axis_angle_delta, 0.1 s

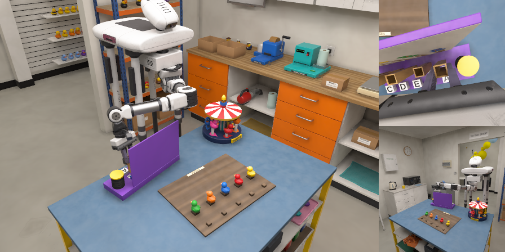R 518 -502 1002, 29 3 -96, 11 -99 0, 26. Base. Camera 1500 -1070 1846, -61 60 -52, 70 72 0

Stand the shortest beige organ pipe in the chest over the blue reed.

position: -0.1 0.0 -0.6; gripper: 1.9
base: 0.0 0.0 0.0
